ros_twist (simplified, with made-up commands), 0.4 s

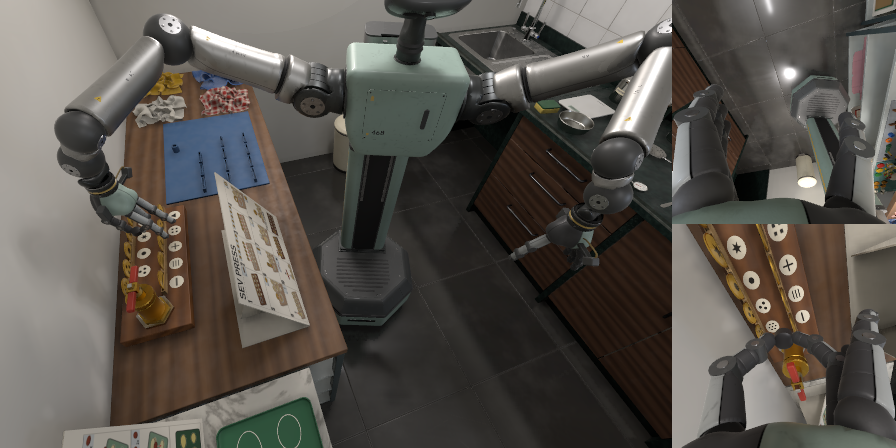R 393 -681 1015, -1 1 -100, -7 100 1, 17, tips 0 -19 144, 23 86 142, 0 16 146, -23 79 145. L 435 371 1016, 0 0 -100, 0 -100 0, 126, tips 0 76 145, 23 -74 147, 0 -74 147, -23 -74 147. Base. Camera 890 -183 1706, -61 2 -79, -2 100 4

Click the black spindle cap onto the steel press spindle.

right_twist: {linear: {x: 0.213, y: 0.038, z: 0.019}, angular: {x: 0.00, y: -0.01, z: 0.38}}
right_gripper: {position: 0.003}
right_thumb: {thumb_x: 0.000, thumb_y: 0.000, thumb_z: 0.000}
right_index: {index_x: 0.000, index_y: 0.000, index_z: 0.000}
right_middle: {middle_x: 0.000, middle_y: 0.000, middle_z: 0.000}
right_ring: {ring_x: 0.000, ring_y: 0.000, ring_z: 0.000}
left_twist: {linear: {x: 0.001, y: 0.002, z: -0.001}, angular: {x: 0.00, y: 0.00, z: 0.00}}
left_gripper: {position: 0.126}
left_thumb: {thumb_x: 0.000, thumb_y: 0.000, thumb_z: 0.000}
left_index: {index_x: 0.000, index_y: 0.000, index_z: 0.000}
left_middle: {middle_x: 0.000, middle_y: 0.000, middle_z: 0.000}
left_ring: {ring_x: 0.000, ring_y: 0.000, ring_z: 0.000}
cmd_vel: {linear: {x: 0.000, y: 0.000}, angular: {z: 0.000}}
